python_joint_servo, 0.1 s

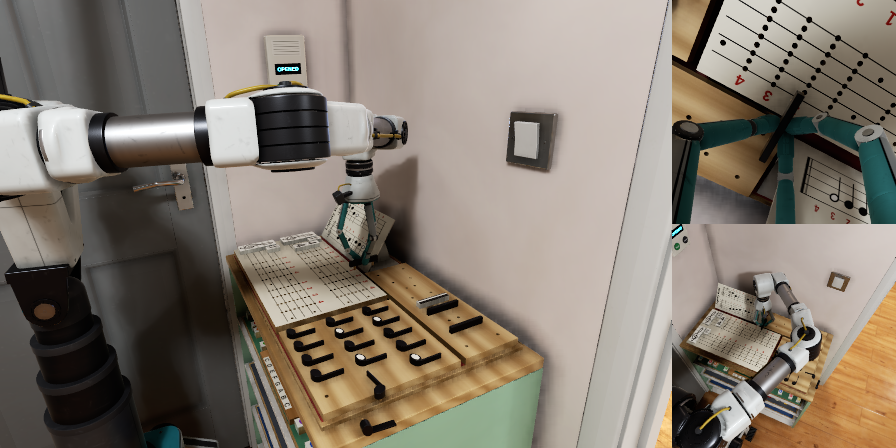R joints 97 24 -101 71 -86 82 134, 632 -63 852, 0 -1 -100, -4 100 -1, 2, tips 0 -10 199, 4 4 199, -4 4 198. Torso joints 299. Base. Camera 280 -841 1249, 33 88 -34, 93 -37 -5
arm.servo_j([1.689, 0.424, -1.758, 1.235, -1.494, 1.432, 2.332])
arm.gripper.move(0.002)
arm.move_thumb(0.000, -0.010, 0.199)
arm.move_index(0.004, 0.004, 0.199)
arm.move_middle(-0.004, 0.004, 0.198)
torso.move(0.299)
base.move(0.000, 0.000, 0.000)

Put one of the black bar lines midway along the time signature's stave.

arm.servo_j([1.703, 0.374, -1.771, 1.343, -1.492, 1.433, 2.487])
arm.gripper.move(0.016)
arm.move_thumb(0.000, 0.010, 0.192)
arm.move_index(-0.012, -0.013, 0.189)
arm.move_middle(0.011, -0.010, 0.190)
